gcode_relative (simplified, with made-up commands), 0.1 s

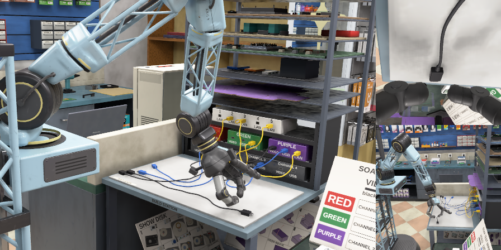R 601 -231 54, 27 -47 -84, 94 32 12, 22, tips 0 -24 158, 30 124 158, 0 21 160, -30 125 157. Base. Camera -443 -998 579, 71 67 -23, 69 -72 3

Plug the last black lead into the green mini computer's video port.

G91 G1 X0.0 Y0.0 Z0.0 A0.0 B0.0 C0.0 S21.7
